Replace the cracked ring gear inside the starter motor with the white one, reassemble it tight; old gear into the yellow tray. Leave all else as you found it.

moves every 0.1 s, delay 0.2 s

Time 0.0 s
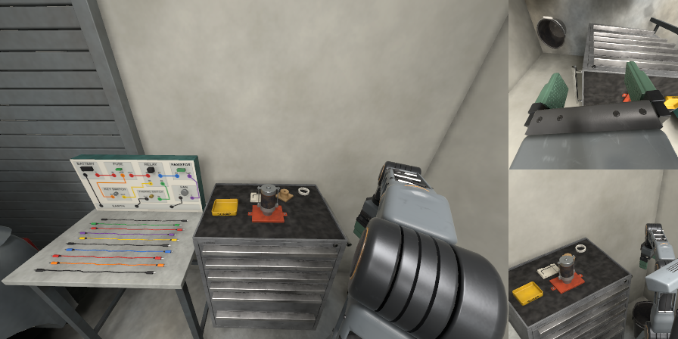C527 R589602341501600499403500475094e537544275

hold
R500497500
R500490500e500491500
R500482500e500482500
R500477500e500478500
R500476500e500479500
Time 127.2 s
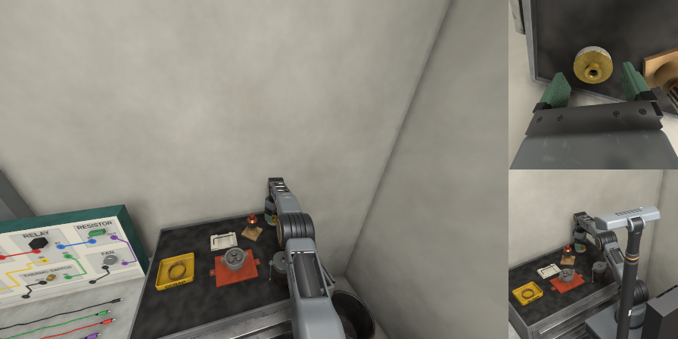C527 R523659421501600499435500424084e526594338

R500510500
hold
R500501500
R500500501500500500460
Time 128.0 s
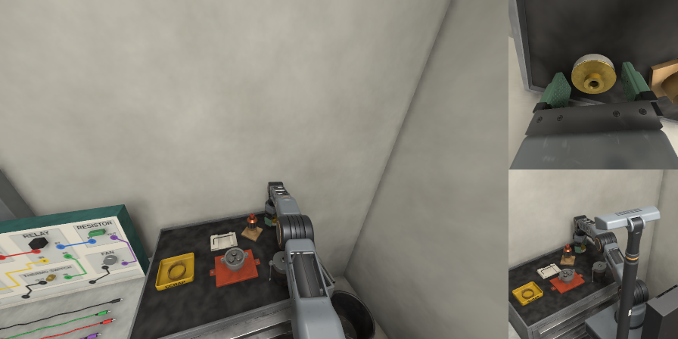C527 R524664421501600499435500424084e526597338

R500500500500500500460
R500500500500500500460
R500500500500500500490
R500500500500500500490
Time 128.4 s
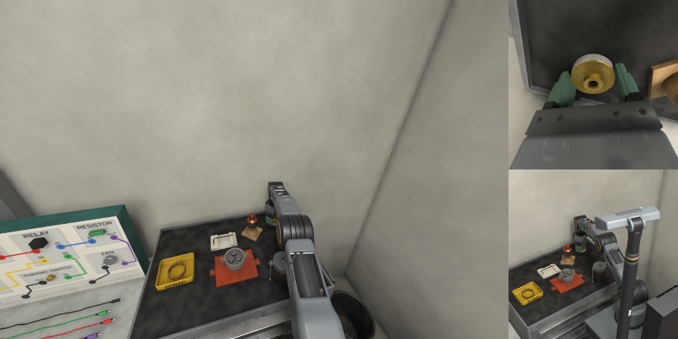C527 R524664421501600499435500424065e526597339

R500500500500500500490
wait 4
R500495500
R500487499500499500500
R499475498500495500500
R497464496500491500500
R493456491500488500500
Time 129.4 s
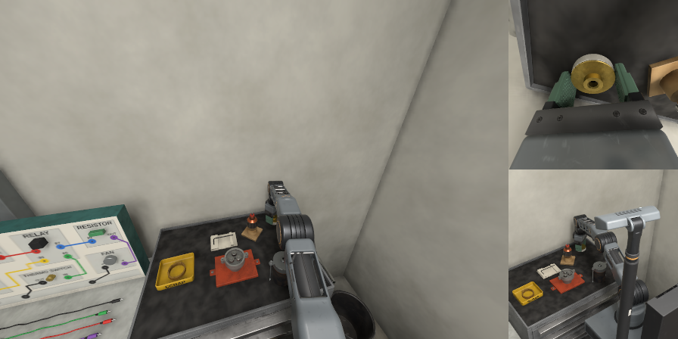C527 R524662421501600499436500424065e526596338

R489452484500486500500
R484454476500485500500
R479459470500485500500
R475468465500486500500
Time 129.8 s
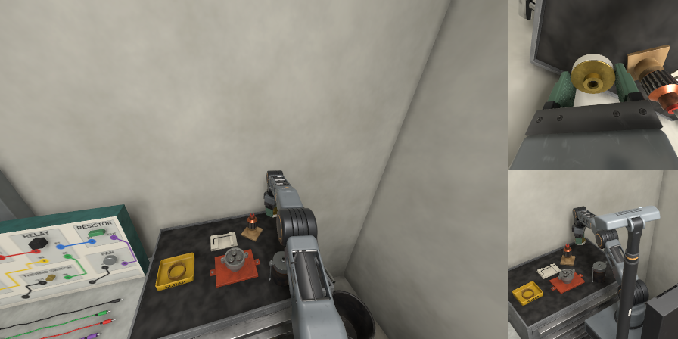C527 R521645417501600499449500414065e525585333

R473476460499486501500
R471484457499485501500
R470490456500485500500
R468496456500485500500
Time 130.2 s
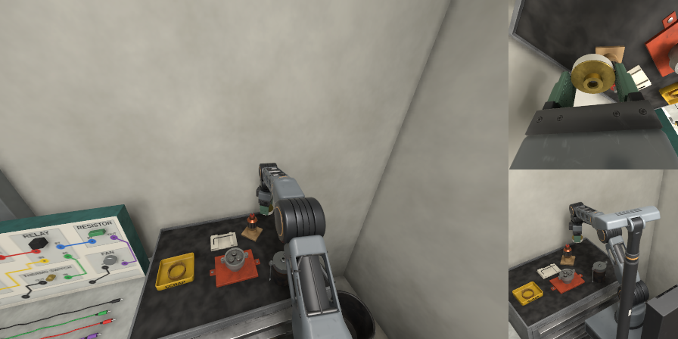C527 R511630402501600500469500405065e521566320

R468500455499486500500
R469505455499486500500
R469510455500485500500
R470514457500485500500
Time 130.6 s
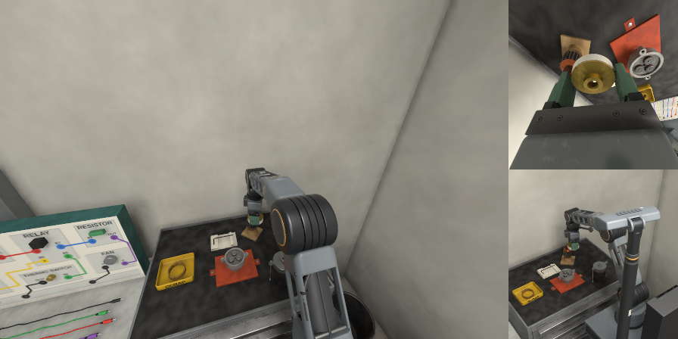C527 R497628383501600500491500400065e518555305

R471517459499486500500
R476520466499488500500
R481522473500489500500
R488518483500492501500
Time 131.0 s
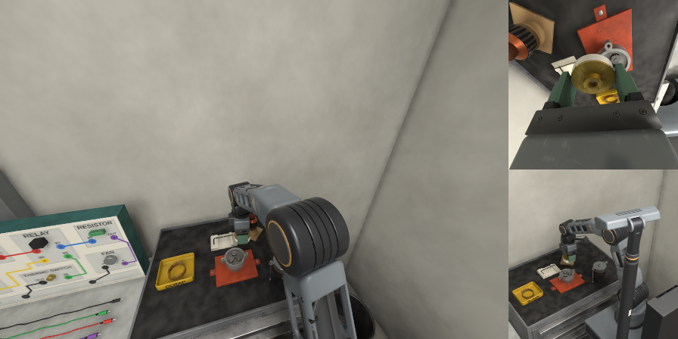C527 R484633365501600500513500401065e516550294

R495512492500496501500
R499507498500498500500
hold
hold
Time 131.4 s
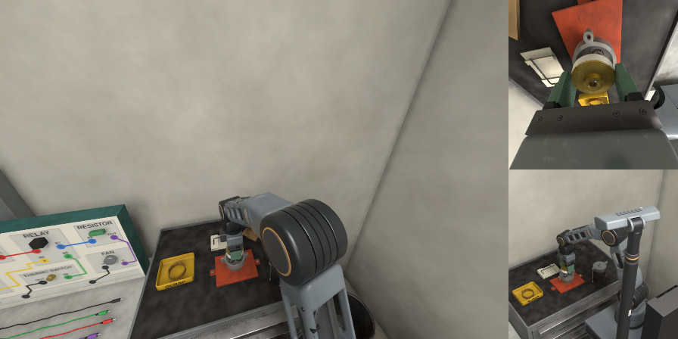C527 R479641357501600500525500403065e514549292

R500499500
hold
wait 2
R500503499
R500506499
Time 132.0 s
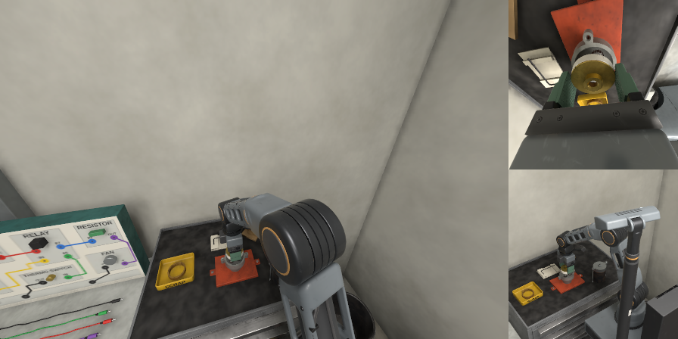C527 R479642356501600500526500403065e513550292

R499509499
R500510500
R500510500
R500509500
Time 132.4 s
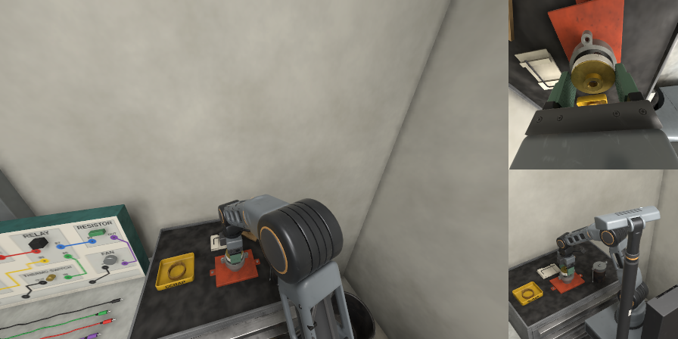C527 R478645356501600500526500403065e513550293

R500508500
R500506500
R500503500
R500501500
